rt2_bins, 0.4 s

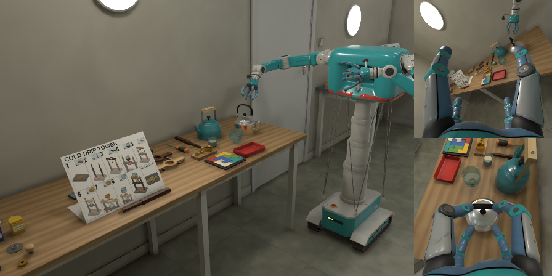R 466 -583 240, 66 9 -75, -42 -78 -46, 50, tips 0 -31 123, 31 0 123, 0 32 123, -32 0 123. L 424 61 446, 43 -89 -14, -90 -44 -1, 126, tips 0 73 123, 73 0 123, 0 -73 123, -73 0 123. Base. Camera 2286 959 864, -63 -69 -36, -72 69 -4

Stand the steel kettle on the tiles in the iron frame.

0 155 134 95 128 129 130 154 128 128 128 128 128 128 128 128 128 128 128 128 128 128 128 128 128 128 0 128 128 128 128 128 128 128 128 128 128 128 128 128 128 128
